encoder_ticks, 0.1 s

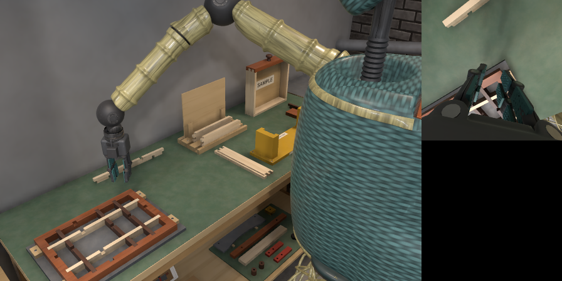R joints 118 1 40 86 -48 -51 120, 775 103 103, -1 0 -100, -90 -44 1, 32. Torso joints 656. Base. Camera -78 879 876, 46 -73 -51, -86 -52 -2
3388,2058,2508,3029,1502,1473,3416,32,656,0,0,2048

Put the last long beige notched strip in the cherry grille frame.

3384,2065,2478,2971,1546,1455,3501,32,656,0,0,2048
